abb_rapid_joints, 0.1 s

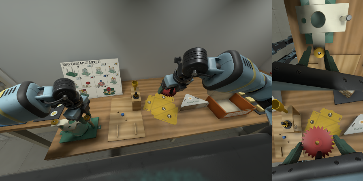R joints 87 55 -67 127 -107 96 61, 421 -229 249, 37 3 -93, 12 -99 1, 89. L joints 85 51 -82 119 -100 92 143, 382 218 138, 1 1 -100, 97 -26 0, 36. Torso joints 512. Base. Head -8 44. Camera 102 -12 581, 71 -10 -70, -14 -99 0
T_ROB_R: MoveAbsJ [87.0,54.6,-66.8,127.4,-107.5,95.6,61.4], vmax, fine, tool0;
T_ROB_R: g_MoveTo 88.8;
T_ROB_L: MoveAbsJ [84.8,50.6,-82.0,119.2,-99.7,92.0,142.7], vmax, fine, tool0;
T_ROB_L: g_MoveTo 36.3;
Set_torso [512.2];
Set_base [0.0,0.0,0.0];
Set_head [-8.1,44.0];

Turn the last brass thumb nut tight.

T_ROB_R: MoveAbsJ [87.1,54.6,-66.7,128.0,-107.4,95.9,61.9], vmax, fine, tool0;
T_ROB_R: g_MoveTo 77.8;
T_ROB_L: MoveAbsJ [84.8,51.0,-82.1,120.1,-99.4,92.3,142.9], vmax, fine, tool0;
T_ROB_L: g_MoveTo 25.0;
Set_base [0.3,-0.1,0.0];
Set_head [-8.0,43.9];
